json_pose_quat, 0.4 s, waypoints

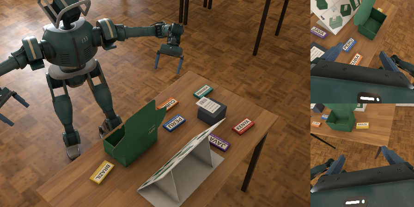R 492 -366 278, 50 53 -68, 74 -67 2, 110. L 494 371 272, 50 -52 -69, -73 -69 -2, 110. Base. Camera 1667 -282 1331, -64 32 -70, 45 90 0
{"right": {"position": [0.492, -0.366, 0.278], "rotation": [0.154, -0.838, -0.373, -0.367], "gripper": 0.110}, "left": {"position": [0.494, 0.371, 0.272], "rotation": [0.148, 0.843, -0.368, 0.363], "gripper": 0.110}, "base": [0.000, 0.000, 0.000]}

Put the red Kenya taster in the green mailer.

{"right": {"position": [0.492, -0.365, 0.279]}, "base": [0.003, 0.037, -0.059]}
